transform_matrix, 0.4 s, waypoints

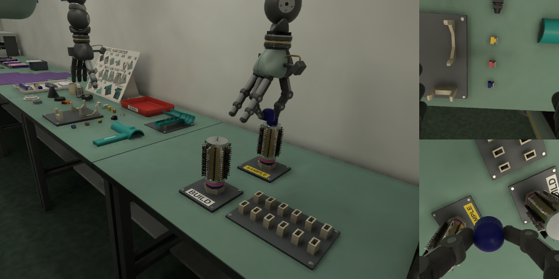R 515 -352 221, -1 0 -100, -95 33 1, 26, tips 0 -23 145, 23 85 142, 0 21 147, -23 87 141. L 402 437 182, 0 0 -100, 0 -100 0, 126, tips 0 76 145, 23 -74 147, 0 -74 147, -23 -74 147. Base. Camera -48 -697 404, 67 64 -38, 70 -71 4
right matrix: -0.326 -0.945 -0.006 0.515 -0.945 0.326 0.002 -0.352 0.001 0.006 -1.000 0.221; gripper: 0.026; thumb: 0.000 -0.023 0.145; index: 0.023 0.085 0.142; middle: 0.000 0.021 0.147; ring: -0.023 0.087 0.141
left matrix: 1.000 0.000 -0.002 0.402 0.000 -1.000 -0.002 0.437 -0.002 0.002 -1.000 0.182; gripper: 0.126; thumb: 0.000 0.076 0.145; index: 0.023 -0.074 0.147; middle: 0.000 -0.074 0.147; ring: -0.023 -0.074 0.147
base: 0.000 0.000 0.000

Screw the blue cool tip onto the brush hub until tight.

right matrix: 0.369 -0.929 -0.011 0.491 -0.929 -0.369 0.004 -0.334 -0.007 0.009 -1.000 0.243; gripper: 0.012; thumb: 0.000 -0.015 0.143; index: 0.023 0.088 0.140; middle: 0.000 0.008 0.142
left matrix: 1.000 0.000 -0.001 0.402 0.000 -1.000 -0.001 0.437 -0.001 0.001 -1.000 0.182
